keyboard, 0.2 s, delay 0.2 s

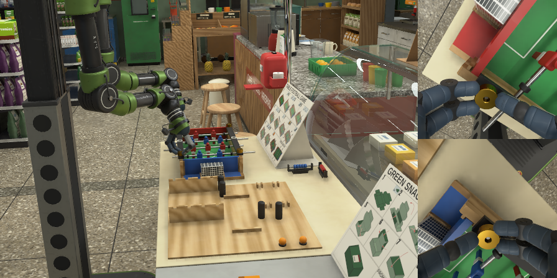R -134 668 1889, 0 100 1, -79 -1 61, 16, tips 0 -18 129, 12 15 130, -12 16 131. L -163 668 2247, 0 100 1, 59 1 -81, 15, tips 0 17 129, 12 -17 131, -12 -15 130. Base. Camera 1559, -1 31 95, 100 4 0

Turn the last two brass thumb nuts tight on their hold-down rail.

R> e1 z3 thumb 0 -4 1 index 0 3 1 middle 0 5 1 L> e1 z3 thumb 0 5 1 index 0 -4 1 middle 0 -4 1
